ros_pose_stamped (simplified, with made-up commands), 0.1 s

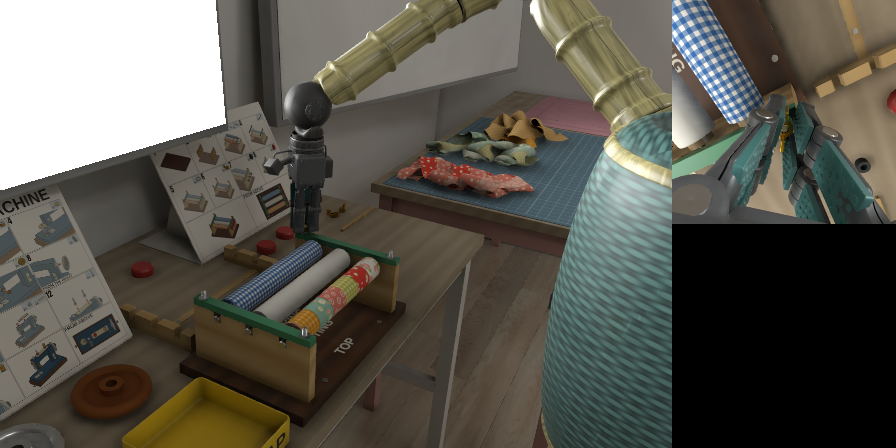R 701 -24 896, 0 1 -100, 80 -61 0, 10. Base. Camera 19 851 1394, 52 -75 -41, -81 -58 4
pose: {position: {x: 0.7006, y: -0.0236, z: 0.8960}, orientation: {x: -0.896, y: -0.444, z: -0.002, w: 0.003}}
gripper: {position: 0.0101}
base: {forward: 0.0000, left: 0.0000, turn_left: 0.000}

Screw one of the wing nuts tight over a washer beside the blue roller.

pose: {position: {x: 0.7000, y: -0.0235, z: 0.8949}, orientation: {x: -0.978, y: -0.210, z: 0.001, w: 0.000}}
gripper: {position: 0.0068}
